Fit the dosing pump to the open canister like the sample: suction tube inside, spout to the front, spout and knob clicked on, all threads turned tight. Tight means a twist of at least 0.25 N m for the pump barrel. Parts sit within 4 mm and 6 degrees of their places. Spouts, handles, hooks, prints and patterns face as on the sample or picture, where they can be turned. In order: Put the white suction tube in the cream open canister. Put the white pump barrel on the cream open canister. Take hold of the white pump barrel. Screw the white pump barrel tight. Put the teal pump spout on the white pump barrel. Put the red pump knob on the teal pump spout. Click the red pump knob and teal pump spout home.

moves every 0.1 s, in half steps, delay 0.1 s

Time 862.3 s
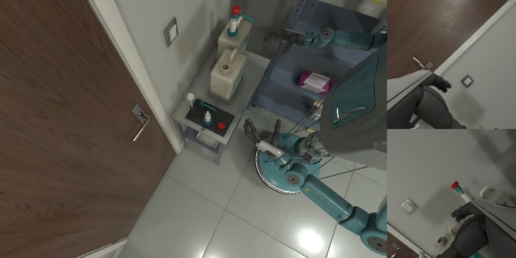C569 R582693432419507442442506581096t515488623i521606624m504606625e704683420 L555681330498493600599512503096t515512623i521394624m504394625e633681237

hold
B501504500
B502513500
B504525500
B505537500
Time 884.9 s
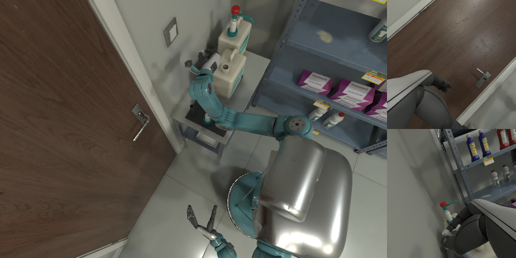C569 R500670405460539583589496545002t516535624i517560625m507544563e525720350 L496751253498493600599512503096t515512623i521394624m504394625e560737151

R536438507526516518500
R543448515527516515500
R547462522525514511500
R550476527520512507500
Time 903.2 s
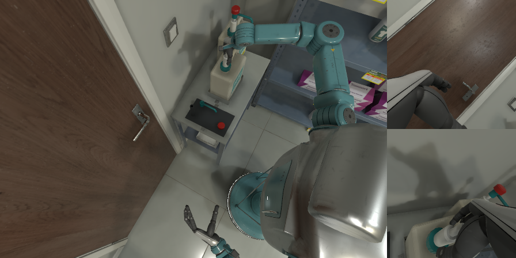C569 R526699421495598481475517595032t514515624i515581625m506543571e608650396 L496716253498493600599512503096t515512623i521394624m504394625e560706150

R494500501490388490500m500502505
R495500498491388489500m500500499e456486499
R494500497496386489500m500500496
R494502494499384489500
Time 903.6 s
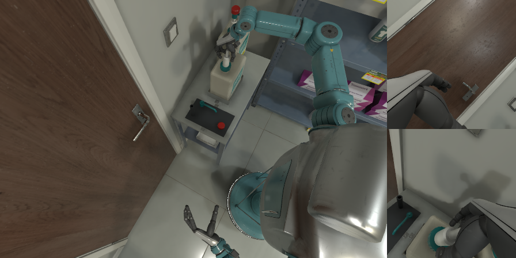C569 R526699421519596478415527545032t515515624i515579625m506545579e605649396 L496716253498493600599512503096t515512623i521394624m504394625e561706150

R496502493501382490500m500499497e425488497
R498500492502382495500e426492491
R501498493503384496500e434496489
R503500494502384499500
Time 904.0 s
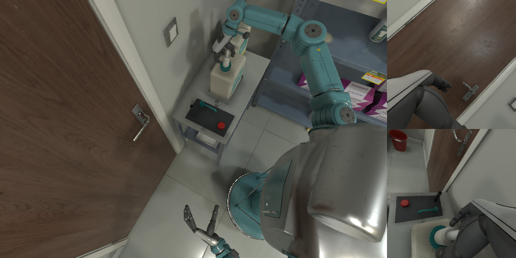C569 R525699421534594503411533468031t515515624i515579625m506544574e590647395 L496716253498493600599512503096t515512623i521394624m504394625e560706150

R503500494501384502500
R506502494500384500500e460496486
R507502496502384499500e465488487
R506500499501384502500e479490491
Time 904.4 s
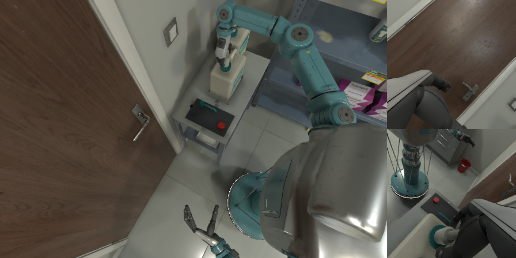C569 R526699420521594528465534412031t515515624i515579625m506543574e580647393 L496716253498493600599512503096t515512623i521394624m504394625e561706150

R507500501501384502500
R507500501500384500500
R505498502500392500500
R505500502498408501500e514492504
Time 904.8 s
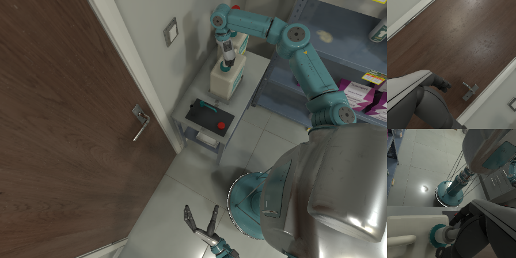C569 R526699420492594534542534416031t515515624i515579625m506543574e578646392 L496716253498493600599512503096t515512623i521394624m504394625e561706150

R504500503498432501500t500505500i500495500
R504500503500458500500t500511500i500489500
R501500502500478500500t500512500i500489500
Rt500510500i500489500
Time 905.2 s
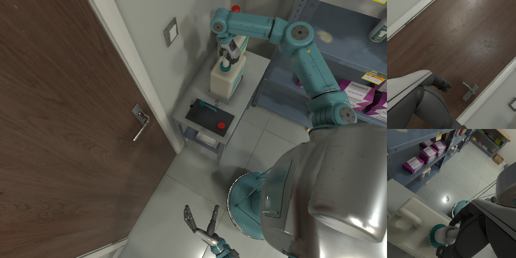C569 R526699420476594525578534448025t515519624i515575625m506543574e580645392 L496716253498493600599512503096t515512623i521394624m504394625e560706150

Rt500499500i500499500
Rt500506499i501491498m500500498
Rt501515496i502483495m500500497
R497502499500508500500t502520494i503479493m500500497
R497500499500524500500i503480494m500500497
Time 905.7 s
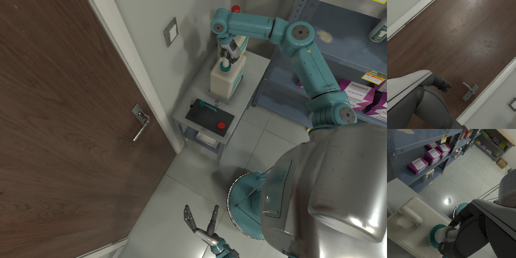C569 R527699420475594524580534451016t515525624i515570625m506543572e581645392 L496716253498493600599512503096t515512623i521394624m504394625e560706150

R496500497500548500500t502522494i503477493m500500497
R495500498501570502500m500500497
R495500498501590502500m500500497e492500498
R493500499500604500500t503515496i502484496m500500497
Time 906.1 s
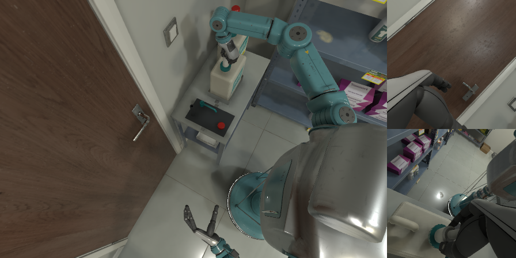C569 R526699420484594530561534428015t514525624i515569625m506543569e579646392 L496716253498493600599512503096t515512623i521394624m504394625e560706150

R491500500500614500500t503513497i502486497m500500497
R491502500502616499500t502510498i501489498m500500497
R492502502502618499500t501509498i501490498e529502507
R493500504500618500500m500501498e535496510
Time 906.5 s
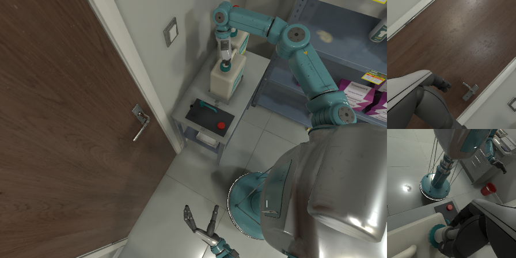C569 R526699420511594533491534406016t515525624i515569625m506543565e578647392 L496716253498493600599512503096t515512623i521394624m504394625e561706150

R495500507501618502500e551496513
R497500506501618502500m500501499e554498515
R498500505500618500500
R499500507500618500500
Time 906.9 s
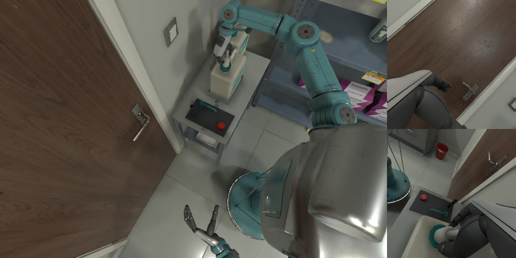C569 R526700421532594514423534446017t515524624i515568625m506544563e587646394 L496716253498493600599512503096t515512623i521394624m504394625e560706150

R499500507500618500500
R501500506500618500500e545498502
R503500505500618500500
R505500504500618500500t503511498i501491498
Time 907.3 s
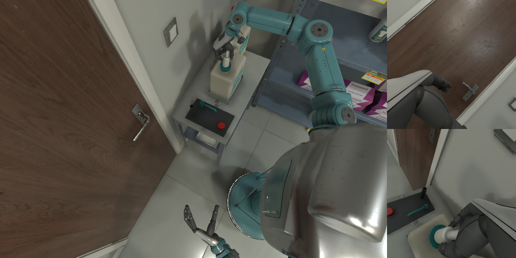C569 R526700421531594485409534523017t514524624i515568625m506545563e598647396 L496716253498493600599512503096t515512623i521394624m504394625e560706150

R505502504500618500500t504513497i502489497
R505502502499618498500t504516496i502486496e505492497
R506500499499618498500t504518496i502484496
R506500499499618498500t505520495i502482495
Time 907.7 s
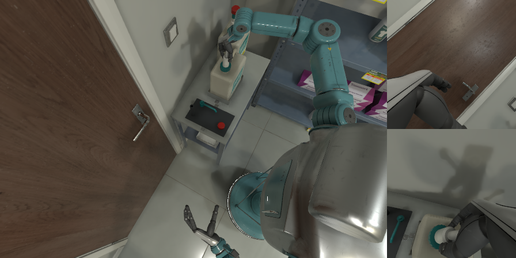C569 R526700421509594466457534584017t513524624i516568625m506545563e603647396 L496716253498493600599512503096t515512623i521394624m504394625e560706150

R505500497499618498500t505522494i502480494e473484497
R504500495499620498500t506523493i503479493
R503500494499620498500
R503500494499618498500e452484492
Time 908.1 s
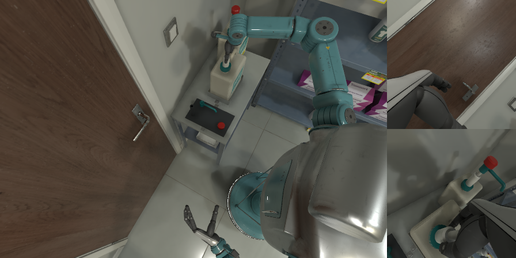C569 R527700421480594471535534587016t513525624i515568625m506545563e599644396 L496716253498493600599512503096t515512623i521394624m504394625e560706150

R501502493499608498500
R499500494499592498500
R498500497497570499500
R499500498498546501500
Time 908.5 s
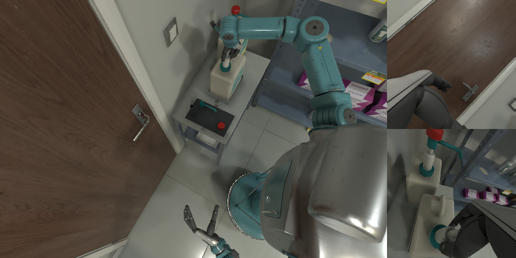C569 R527700421466594494586533539016t514525624i515569625m506545563e590642394 L496716252498493600599512503096t515512623i521394624m504394625e560706150

R497500499498518501500t503511497i502489497
R498500501498490501500t499500500i500499500
R497500504498460501500t500499500i500501500
R498500505498432501500t500498500i500501500e525498504
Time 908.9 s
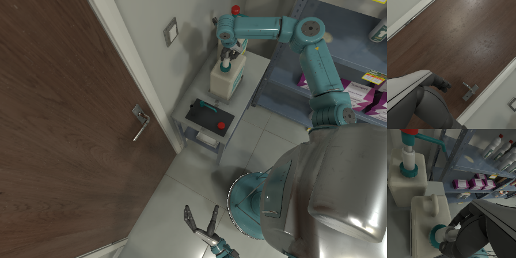C569 R527700421465594499591534524017t514525624i515570625m506545563e588642394 L496716253498493600599512503096t515512623i521394624m504394625e560706150

R496500505498410501500t500498500i500501500
R496500505500394500500t500497500i500502500
R496500505500386500500t500491500i500508500m500499504
R496502505500382500500t501492500i501509500m500499507e537508504
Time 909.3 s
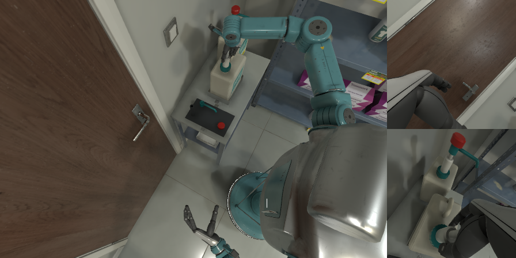C569 R526700421472594479560534572021t514522624i515572625m506545563e595643395 L496716253498493600599512503096t515512623i521394624m504394625e561706150

R495502503500382500500i500506500m500499509
R494500501500382500500i500501500
R493500499500382500500m500500504
R493500499500382500500m500500502
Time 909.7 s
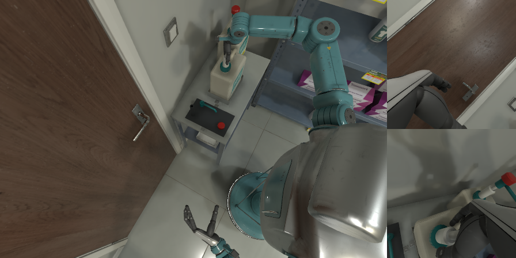C569 R526700421498594465485534593031t515515624i515580625m506543572e602645396 L496716253498493600599512503096t515512623i521394624m504394625e560706150

R494500497500382500500m500500502
R495500496500382500500e481500499
R495500496500382500500
R497500495500382500500
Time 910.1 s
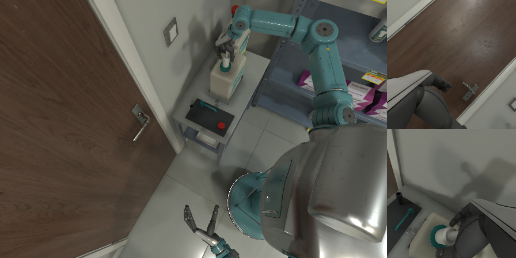C569 R526700421525594475420535549031t515514624i515579625m506543574e601647396 L496716253498493600599512503096t515512623i521394624m504394625e560706150

R498500492500382500500e454498496
R501500493500380500500e449494494
R501500493500380500500
R503500494500382500500
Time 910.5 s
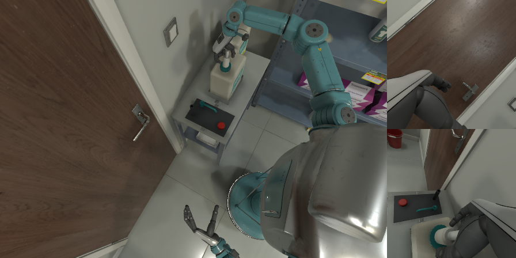C569 R526700421535594503410534472032t515514624i515579625m506543574e592646395 L496716253498493600599512503096t515512623i521394624m504394625e560706150

R503500494500382500500
R506500494500382500500e452494488
R505500497500382500500
R506498499500382500500
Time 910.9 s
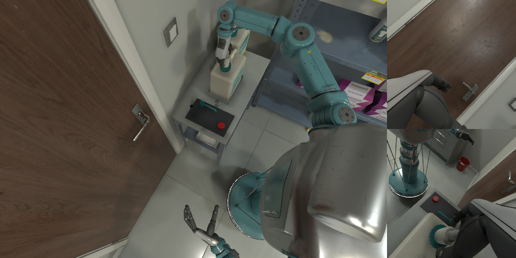C569 R526700420521594528463534414032t515514624i515579625m506543574e581647393 L496716253498493600599512503096t515512623i521394624m504394625e560706150

R506502499500382500500
R507500501500382500500
R507500501500390500500e508492502
R505500502500408500500
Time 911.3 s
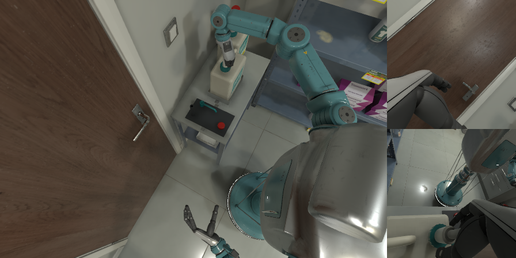C569 R526700420492594534541534416032t515514624i515579625m506543574e578647392 L496716253498493600599512503096t515512623i521394624m504394625e560706150

R504500503500432500500t500506500i500494500
R502500503500456500500t500511500i500489500
R501500502500476500500t500512500i500488500
Rt500510500i500489500
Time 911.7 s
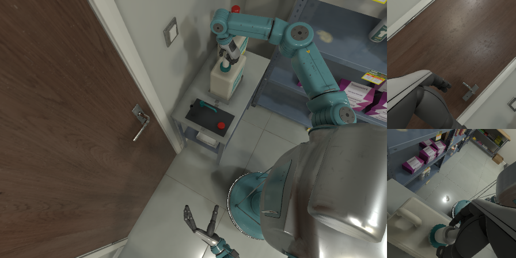C569 R526700420476594525578534448025t515519624i515574625m506543574e580646392 L496716253498493600599512503096t515512623i521394624m504394625e560706150

Rt500499500i500498499
Rt501506498i502490497m500500498
Rt502515495i503482494m500500497
R498500501500508500500t502521494i503478493m500500497
R497500499500524500500t502519495m500500497
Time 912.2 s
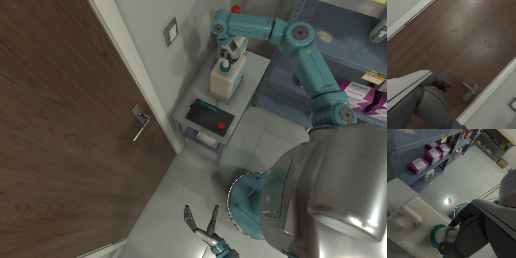C569 R527700420475594524580534451016t515524624i515569625m506543573e581646393 L496716253498493600599512503096t515512623i521394624m504394625e560706150

R496500497500548500500t502520494i503477493m500500497e486496496
R495500498501570502500m500500497
R495500498501590502500m500500497
R492500498500604500500
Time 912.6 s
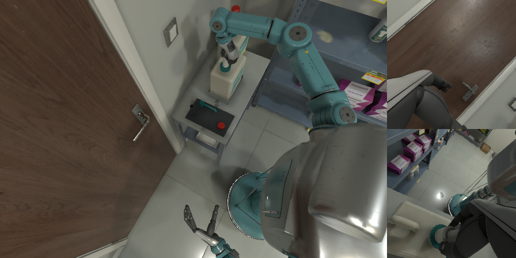C569 R526700420484594530561534428015t514525623i515569625m507543569e578645392 L496716253498493600599512503096t515512623i521394624m504394625e560706150

R491500500500614500500m500500497e498502501
R492500502503618501500e515496506
R493500504503618501500t502521494m500500497
R493500504501616502500
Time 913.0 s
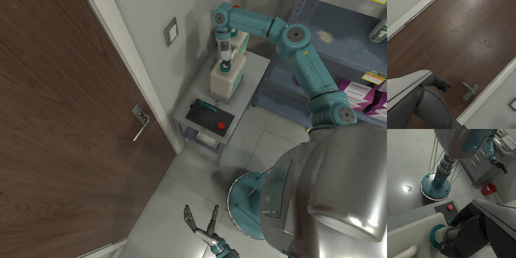C569 R526700420511594533491534406015t515525624i515568625m507543566e578646392 L496716253498493600599512503096t515512623i521394624m504394625e560706150

R494500506500618500500
R495500507500618500500m500501499
R498500508502618499500e556494510 Le498500501
R499500507502618499500
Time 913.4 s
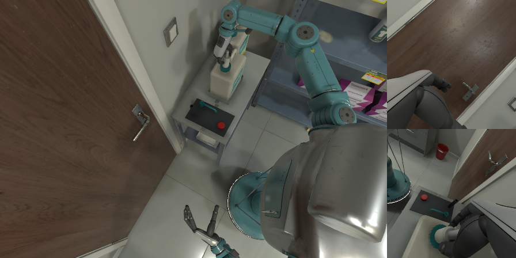C569 R526701420532594513423534446016t514525624i515568625m507544564e587647395 L496716253498493600599512503096t515512623i521394624m504394625e560706150

R499500507500618500500
R502500508500618500500
R504500507500618500500e539498501
R505500504500618500500e530492499
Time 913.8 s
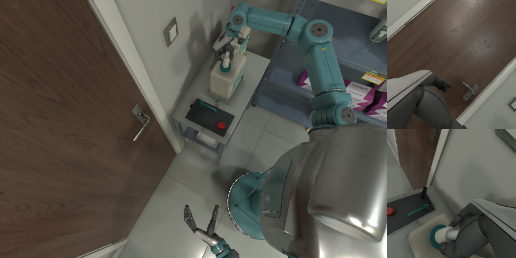C569 R526701421531594485409534522016t514525624i515568625m507544563e598647396 L496716253498493600599512503096t515512623i521394624m504394625e560706150

R505500504499618498500
R506500503499618498500t505521494i503479494m500501499
R507500501499618498500
R506500499500620500500
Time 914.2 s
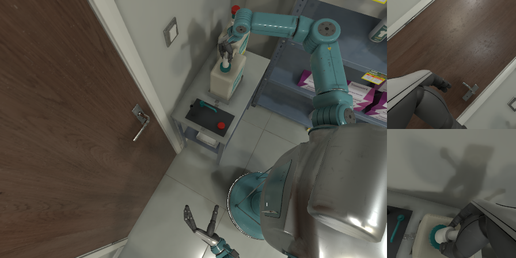C569 R526701421509594466457534583016t513525624i515568625m507545563e603646396 L496716253498493600599512503096t515512623i521394624m504394625e560706150

R505500497499620498500e473486497
R504500495499618498500
R504500495499618498500e459480493
R503500494498618501500
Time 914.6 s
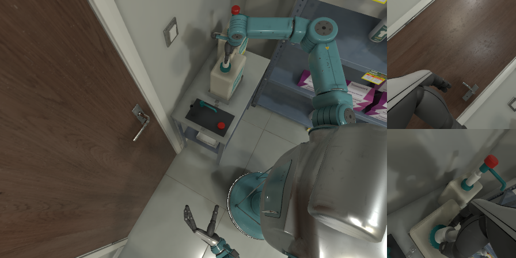C569 R527701421480594472535534587017t514525624i516568625m507545562e599644396 L496716253498493600599512503096t515512623i521394624m504394625e560706150

R501500493498610501500
R499500494497592499500
R497500495497568499500
R498500497498544501500e481492495
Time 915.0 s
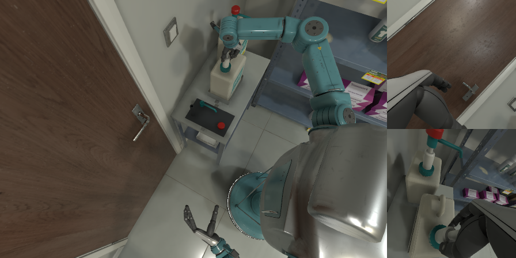C569 R527701421466594494586533539016t514525624i516568625m507545562e590642394 L496716253498493600599512503096t515512623i521394624m504394625e560706150

R497500499498518501500t503511497i501489497
R498500501498490501500t499500500i500500501
R497500502498460501500t500499500i500501500
R497500504498434501500t500498500i500501500
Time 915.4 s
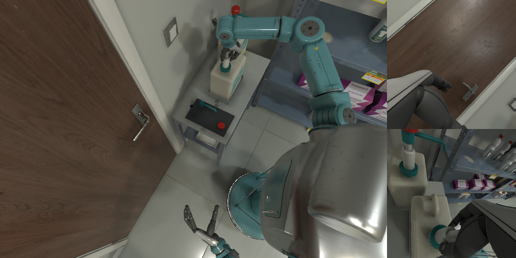C569 R527701421466594499591533525018t514524624i515569625m507545562e588641394 L496716253498493600599512503096t515512623i521394624m504394625e560706150

R497500506498412501500t500498500i501501499
R496500505498394501500t500497500i501501500
R496500505498384501500t500492500i500508500m500499504e544506505
R495500503498382501500t501493501i500509500m500498507
